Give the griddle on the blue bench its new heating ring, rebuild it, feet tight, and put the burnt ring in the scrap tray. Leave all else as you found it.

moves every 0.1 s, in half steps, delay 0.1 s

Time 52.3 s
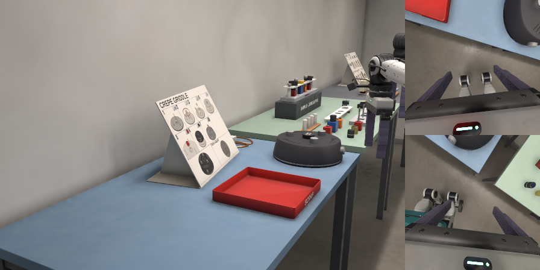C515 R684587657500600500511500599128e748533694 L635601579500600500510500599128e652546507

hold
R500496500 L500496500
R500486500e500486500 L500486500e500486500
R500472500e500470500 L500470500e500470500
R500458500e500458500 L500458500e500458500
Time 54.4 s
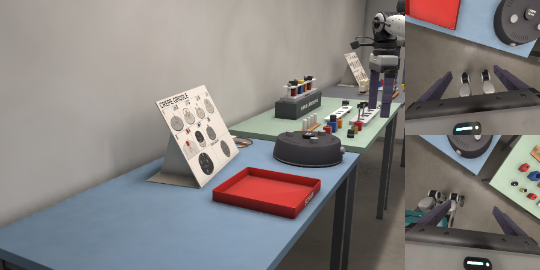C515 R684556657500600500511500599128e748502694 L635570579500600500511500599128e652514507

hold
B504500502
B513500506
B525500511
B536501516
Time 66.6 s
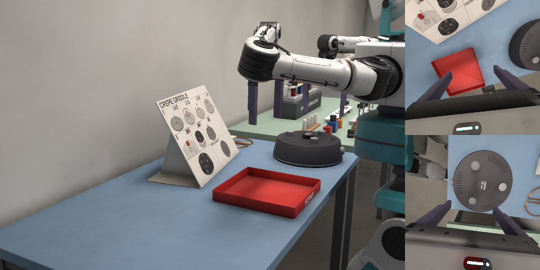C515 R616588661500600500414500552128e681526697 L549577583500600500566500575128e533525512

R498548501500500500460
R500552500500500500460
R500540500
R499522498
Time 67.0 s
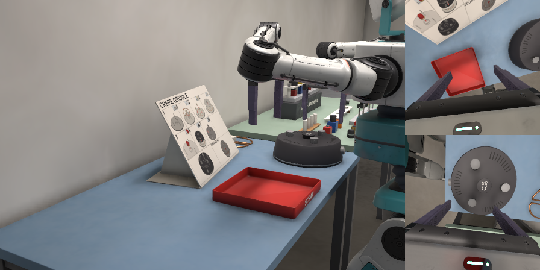C515 R615596661500600500414500552128e681530698 L549577583500600500566500575128e533525511

hold
R502500499500500500460
R502500499500500500460
R500500500500500500470
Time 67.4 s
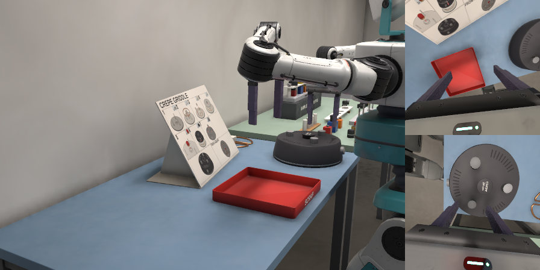C515 R615599661500600500414500552075e681531698 L549577583500600500566500576128e533525511

hold
hold
hold
R500522500500498500500
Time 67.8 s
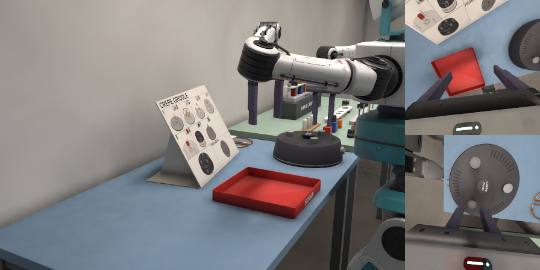C515 R615599661500600500414500552045e681531698 L549577583500600500566500576128e533525511

R502542499500496500500
R502542499
R501530502500500500460
R498516501500500500460
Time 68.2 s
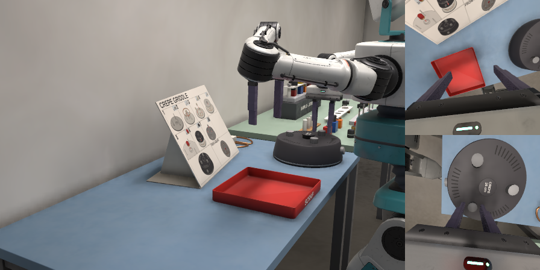C515 R616606661500600500413500550045e680534698 L549577583500600500566500575128e533525511

R500508500500500500460
hold
R498502501501500502470
hold
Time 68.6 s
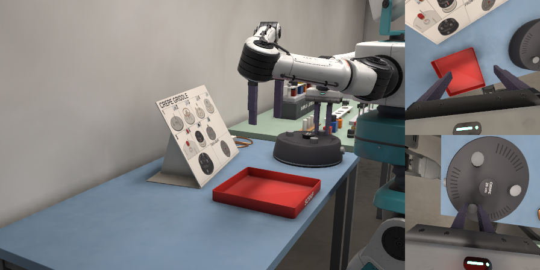C515 R616608661500600500413500550029e680535698 L549577583500600500566500575128e533525511

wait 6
R498502501500450500500e503492501
R498500501500400500500
R498500501500380500500
R498500501500380500500
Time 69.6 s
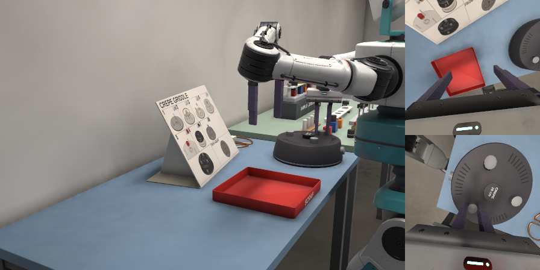C515 R616608661500600500401500516029e680535698 L549577583500600500566500575128e533525511

R498500501500380500500
R498502501500380500500e500500500
R498500501500380500500
R498500501500380500500
